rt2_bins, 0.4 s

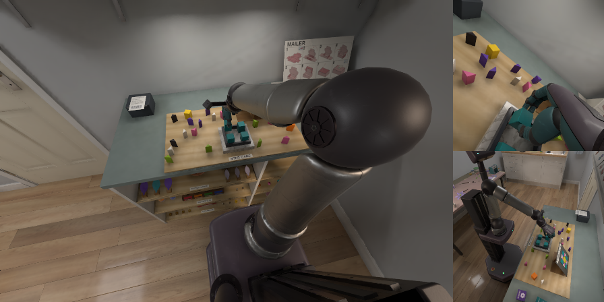R 519 28 924, -1 0 -100, 100 0 -1, 27, tips 16 24 124, 23 66 126, 6 66 126, -10 43 56, -22 41 51. Base. Head -12 54. Camera 12 139 1417, 57 -12 -81, -20 -98 0

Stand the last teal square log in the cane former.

0 129 129 114 128 128 128 221 128 128 128 128 128 128 128 128 128 128 128 128 128 128 128 128 128 128 128 128
